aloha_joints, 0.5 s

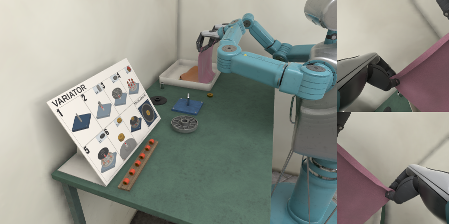R joints 83 23 -32 83 35 -68 17, 757 -173 213, 45 13 -88, 86 22 47, 0, tips 16 33 124, 18 46 124, 5 45 125. L joints 108 5 -77 78 25 -94 76, 707 23 213, 44 12 -89, -86 -22 -46, 0, tips 14 -36 124, 18 -48 125, 4 -44 124. Torso joints 159. Base. Camera -22 1084 565, 58 -64 -50, -74 -67 0
[1.884, 0.095, -1.338, 1.364, 0.432, -1.635, 1.330, 0.00, 0.014, -0.036, 0.124, 0.018, -0.048, 0.125, 0.004, -0.044, 0.124, 1.450, 0.398, -0.560, 1.443, 0.605, -1.194, 0.297, 0.00, 0.016, 0.033, 0.124, 0.018, 0.046, 0.124, 0.005, 0.045, 0.125, 0.159, 0.000, 0.000, 0.000]

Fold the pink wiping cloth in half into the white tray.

[1.854, 0.102, -1.403, 1.303, 0.354, -1.521, 1.370, 0.00, 0.017, -0.049, 0.119, 0.020, -0.037, 0.120, 0.004, -0.041, 0.123, 1.419, 0.358, -0.568, 1.348, 0.555, -1.035, 0.271, 0.00, 0.017, 0.046, 0.119, 0.019, 0.036, 0.120, 0.004, 0.041, 0.123, 0.159, 0.000, 0.000, 0.000]
